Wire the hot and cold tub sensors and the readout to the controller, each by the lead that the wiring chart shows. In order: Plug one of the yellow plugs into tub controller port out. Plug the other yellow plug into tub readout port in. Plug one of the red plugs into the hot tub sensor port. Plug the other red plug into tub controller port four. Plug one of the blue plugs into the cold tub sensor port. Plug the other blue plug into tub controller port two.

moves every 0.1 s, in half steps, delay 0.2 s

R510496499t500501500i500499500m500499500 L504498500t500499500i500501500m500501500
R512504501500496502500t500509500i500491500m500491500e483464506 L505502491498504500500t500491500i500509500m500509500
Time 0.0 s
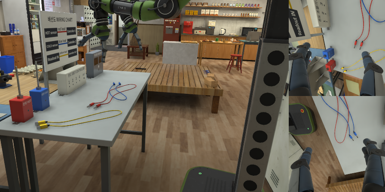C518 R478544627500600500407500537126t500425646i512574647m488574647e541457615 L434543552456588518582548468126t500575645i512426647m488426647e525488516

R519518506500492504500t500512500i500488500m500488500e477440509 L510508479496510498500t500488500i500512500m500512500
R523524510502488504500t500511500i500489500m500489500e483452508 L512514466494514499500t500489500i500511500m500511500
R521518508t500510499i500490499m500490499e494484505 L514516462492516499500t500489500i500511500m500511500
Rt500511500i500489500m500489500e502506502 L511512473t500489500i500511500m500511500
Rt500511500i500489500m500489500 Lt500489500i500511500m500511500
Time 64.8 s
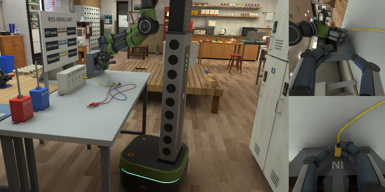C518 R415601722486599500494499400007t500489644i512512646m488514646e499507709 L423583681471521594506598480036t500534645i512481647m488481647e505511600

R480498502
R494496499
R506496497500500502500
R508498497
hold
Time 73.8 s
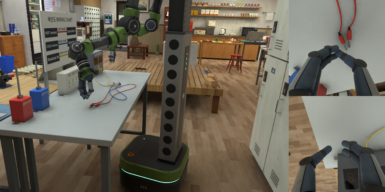C518 R435586747500600500482500402025t500478646i512520647m488520647e514511713 L428598537499600498579499439000t500504644i512496645m488496645e478511598

L519512510500460500500
L519512510500460502500
L517512510500460502500
L517514510500460500500
L515520508500466500500
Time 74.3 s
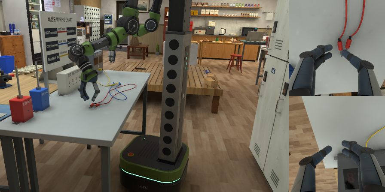C518 R435586747500600500482500402025t500478646i512520647m488520647e514511713 L432601539499600498594500465023t500521646i512480646m488480646e477511597

L515528506500474500500
L511530505
L506528503500494500500
L504520504
L502510502
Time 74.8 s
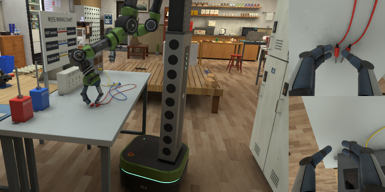C518 R435586747500600500482500402025t500478646i512520647m488520647e514511713 L434607541500600498599500485023t500520645i512480646m488480646e475510594

hold
hold
Lt500498500i500502500m500502500
Lt500495500i500504500m500504500
hold
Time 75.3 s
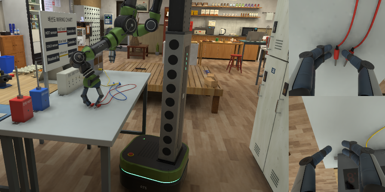C518 R435586747500600500482500402025t500478646i512520647m488520647e514511713 L434609541500600498599500486024t500521645i512480646m488480646e473510593

L500502500t500495500i500504500m500504500
Lt500495500i500504500m500504500
Lt500495500i500504500m500504500
Lt500495500i500504500m500504500
Lt500495500i500504500m500505500
